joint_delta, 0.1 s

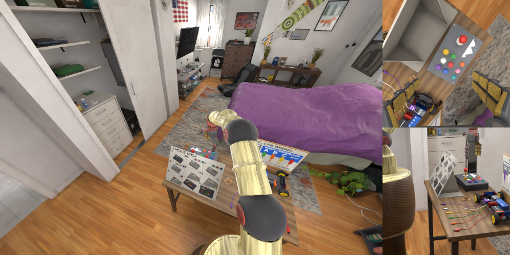R joints -3 37 20 66 0 56 79, 751 41 242, 1 -1 -100, 97 25 1, 132. Torso joints 261. Base. Camera 66 192 1021, 75 0 -66, 0 -100 0

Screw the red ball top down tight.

done
